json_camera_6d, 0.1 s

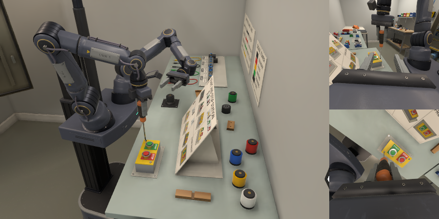R -95 7 1055, 4 85 52, 56 42 -72, 32. L 15 -110 1212, -55 52 -65, -83 -26 49, 56. Base. Camera 769, -4 -85 -52
{"right": {"position": [-0.095, 0.007, 1.055], "rotation": [0.831, -0.319, 0.456, 0.555, 0.415, -0.721], "gripper": 0.032}, "left": {"position": [0.015, -0.110, 1.212], "rotation": [-0.089, -0.813, -0.575, -0.831, -0.258, 0.493], "gripper": 0.056}, "base": [0.000, 0.000, 0.000]}

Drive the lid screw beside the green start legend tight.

{"right": {"position": [-0.094, 0.007, 1.053], "rotation": [0.485, -0.474, 0.735, 0.874, 0.227, -0.430], "gripper": 0.000}, "left": {"position": [0.015, -0.110, 1.212], "rotation": [-0.089, -0.814, -0.574, -0.831, -0.257, 0.493], "gripper": 0.056}, "base": [0.000, 0.000, 0.000]}
